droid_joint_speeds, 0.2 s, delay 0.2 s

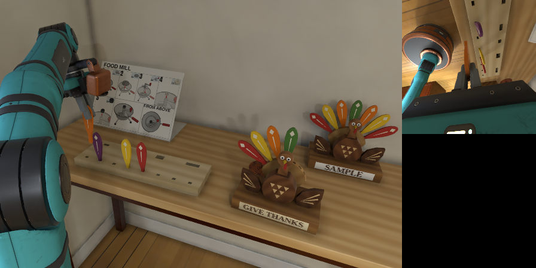R joints -45 6 80 -14 104 124, 534 396 236, 4 -29 -96, 99 14 0, 7. Camera -8 -260 606, 79 39 -48, 46 -89 4

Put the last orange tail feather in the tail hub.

[0.43, -0.15, 0.00, 0.05, 0.01, -0.41, 1.00]
